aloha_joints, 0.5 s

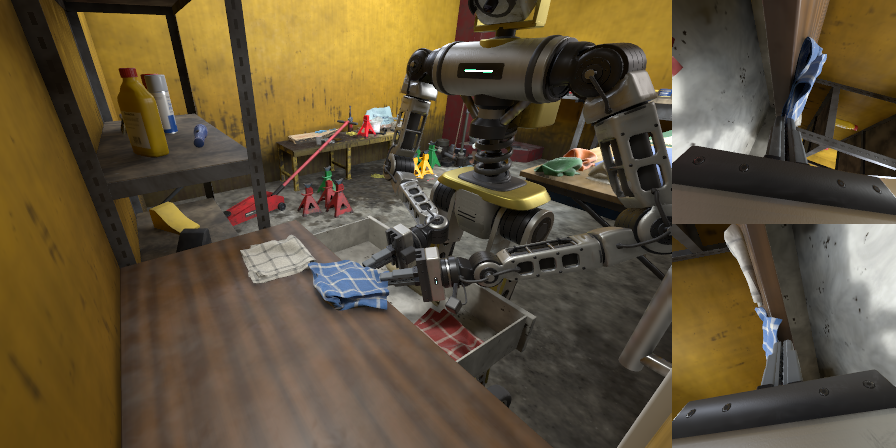R joints 12 6 -74 80 -65 -75 8, 415 7 819, 97 -10 -24, -24 2 -97, 2. L joints -1 34 -43 96 15 5 -80, 418 77 825, 73 -64 -24, 18 -16 97, 2. Torso joints 484. Base. Camera 809 517 1269, -45 -76 -46, -85 52 -2
[-0.025, 0.599, -0.750, 1.674, 0.254, 0.079, -1.400, 0.02, 0.216, 0.102, -1.297, 1.400, -1.130, -1.306, 0.144, 0.02, 0.484, 0.000, 0.000, 0.000]

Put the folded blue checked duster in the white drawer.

[-0.004, 0.625, -0.777, 1.684, 0.261, 0.083, -1.385, 0.01, 0.224, 0.151, -1.329, 1.448, -1.124, -1.233, 0.134, 0.04, 0.484, 0.000, 0.000, 0.000]
